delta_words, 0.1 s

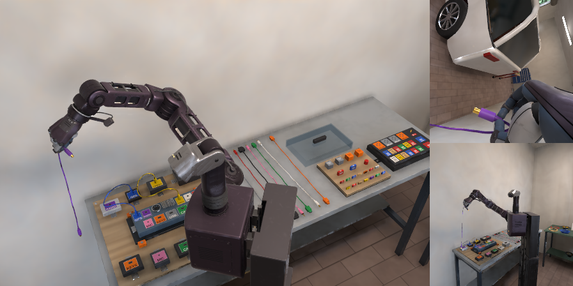R -494 758 876, -47 86 19, -48 -7 -87, 0, tips 14 30 91, 16 44 92, 6 38 52, -8 36 47, -19 35 42. Base. Camera 1311, -4 65 75, 100 6 0

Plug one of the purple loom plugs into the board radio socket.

R right 20 up 11 away 17 cw 8t502511495i502490494m500500500r500500500l500500500 B500500500
